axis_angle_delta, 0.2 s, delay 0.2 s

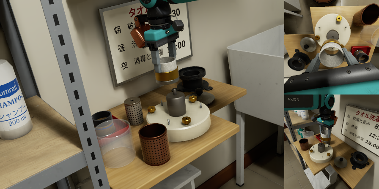R 740 57 210, 0 0 -100, -13 99 0, 68. Camera 59 667 518, 74 -54 -40, -64 -75 -16

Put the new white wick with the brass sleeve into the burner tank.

position: -3.5 0.9 -0.9; rotation: 0.04 0.02 -1.00 11.2; gripper: 5.7
